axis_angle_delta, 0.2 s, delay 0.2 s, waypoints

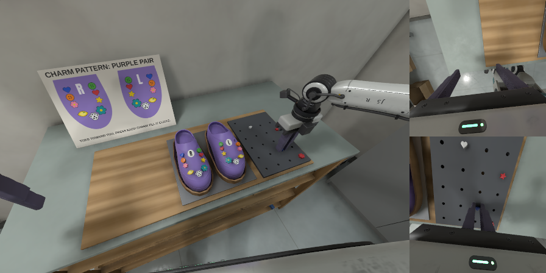R 466 -355 853, 0 -1 -100, 22 -98 1, 14. L 271 368 1022, 0 0 -100, 22 -98 0, 110. Base. Head -7 49. Camera 147 -9 1333, 65 -8 -76, -12 -99 0

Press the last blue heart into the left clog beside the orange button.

right position: 0.0 0.0 0.8; rotation: 0.24 0.97 -0.10 0.4; gripper: 0.0
left position: 0.0 0.1 0.0; rotation: -0.94 0.04 0.33 0.4
base: 0.0 0.0 0.0
head: -0.1 0.0
